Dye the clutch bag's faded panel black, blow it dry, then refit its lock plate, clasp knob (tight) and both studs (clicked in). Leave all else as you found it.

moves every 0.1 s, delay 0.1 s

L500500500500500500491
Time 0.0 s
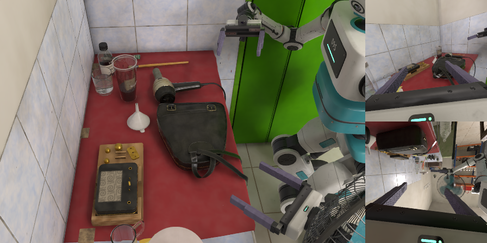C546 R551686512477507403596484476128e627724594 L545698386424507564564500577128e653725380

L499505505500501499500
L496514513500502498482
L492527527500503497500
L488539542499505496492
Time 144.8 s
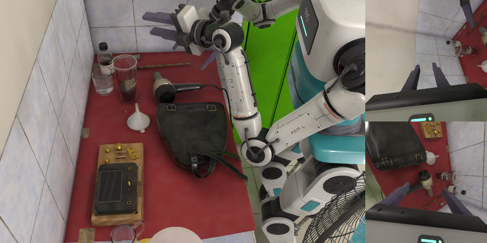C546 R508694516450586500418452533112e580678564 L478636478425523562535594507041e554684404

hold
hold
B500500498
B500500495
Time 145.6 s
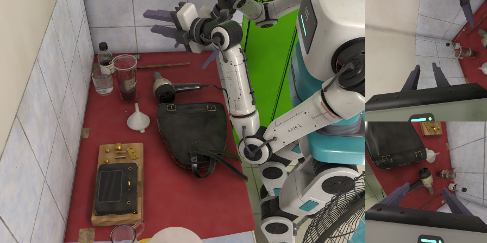C546 R510694519450586501419452535112e583678565 L479636481426523564535594506041e553684406

B501500485
B501500484
B500500484
B500500484
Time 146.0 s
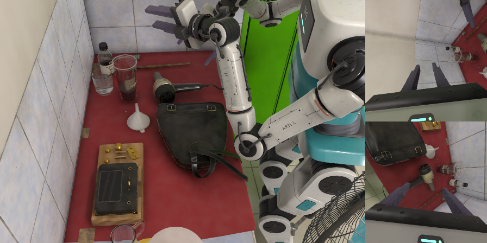C546 R512694524450586504421452539112e587678567 L480637488429523567535594505041e550684409

B500500483
B500500484
B500500485
B500500486
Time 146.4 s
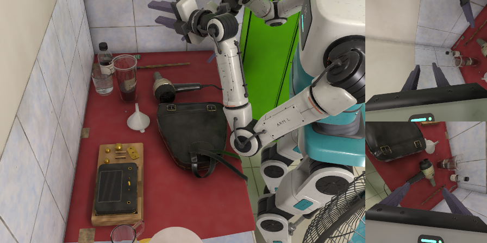C546 R516694529450586506423452542112e593678568 L482637495433523570535594503041e548684412

B501500488
B501500490
B500500492
B500500494
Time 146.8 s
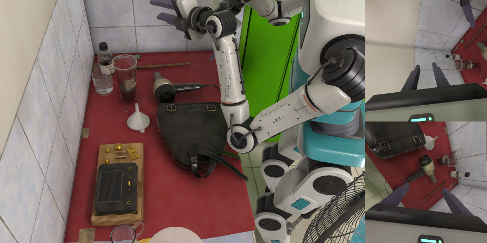C546 R518694533450586508425452545112e597678569 L483637500435523573535594502041e546684415

B500500497
B500500496
B500500486
B500500469
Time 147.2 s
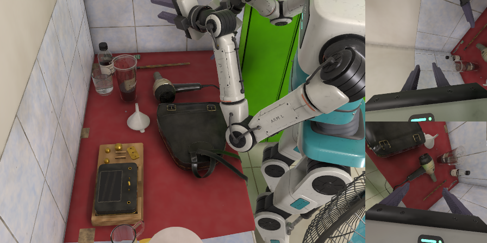C546 R519694534450586509425452546112e598678569 L483637502437523574535594501041e545684416

R501500501 B501500453
R501500502 L501500502 B501500442
B501500437
B501500437
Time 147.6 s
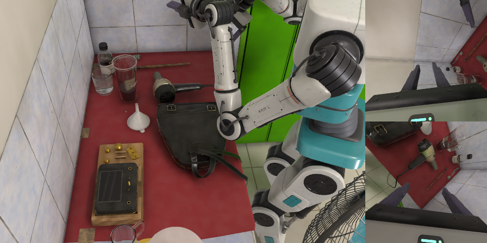C546 R531694549452586516433452557112e613678571 L491637522448523582535594496041e540684426

B501500443
B501500455
B501500471
R499500499 L499500499 B500500488
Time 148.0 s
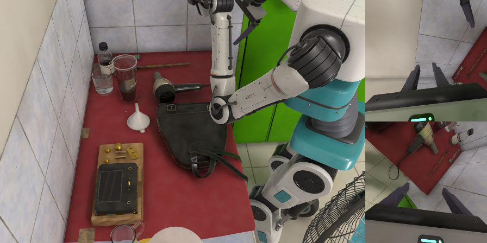C546 R547694562455586523443452567112e632678571 L503637542462523589534594490041e536684441

L498500498
R499500499
hold
hold
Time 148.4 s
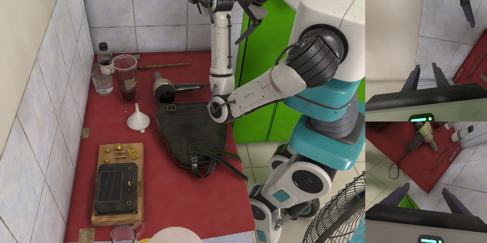C546 R547694562456586524444452567112e634678571 L503636542463523590534594490041e535684442

hold
hold
hold
hold
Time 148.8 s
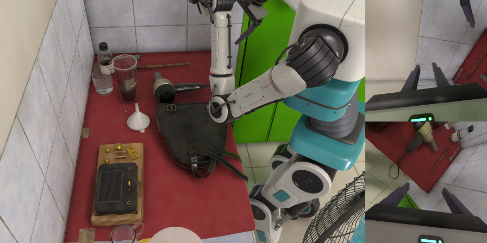C546 R547694562456586524444452567112e634678571 L503636542463523590534594490041e535684442

hold
L498504496497501503500
L496508491494503506500
L492515483489506511500
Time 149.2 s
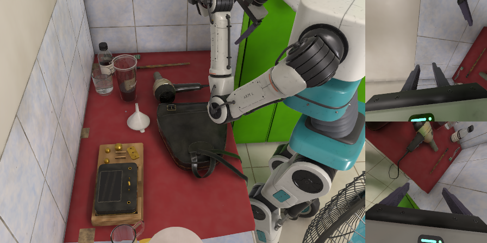C546 R547694562456586524444452567112e634678571 L503638541463525590531594487041e534684441

L489522476483508517505
L486527471479510521500
L485530468477512522500
L484532466477514522500
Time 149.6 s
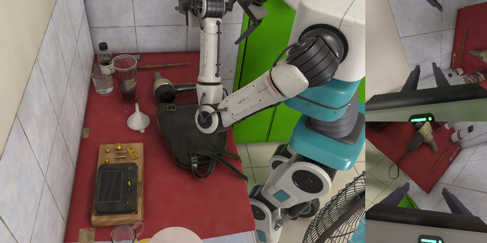C546 R547694562456586524444452567112e634678571 L497648530466538586502592460041e525681428

L484532465477515522508
L484532465477517521500
L484531465477518520500
L484531465478519519500
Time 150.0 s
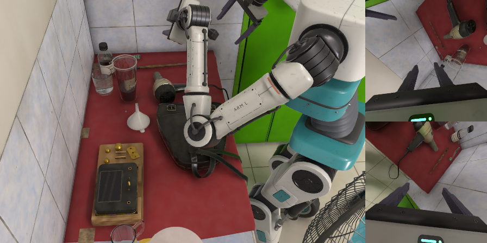C546 R547694562456586524444452567112e634678571 L490662515470556577462567436053e516674408

L484531465478521519507
L484531465479523518500
L484531465479523517500
L484531465479524516500
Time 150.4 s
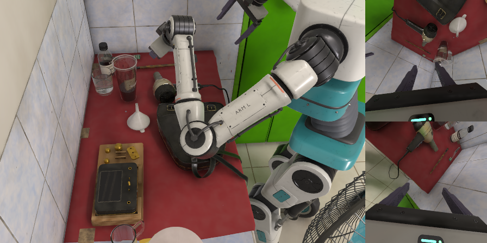C546 R547694562456586524444452567112e634678571 L483676499475571565427530439060e513665392

L484530464480526514509
L485530464481527513500
L485530464481527512500
L485530464481528511500
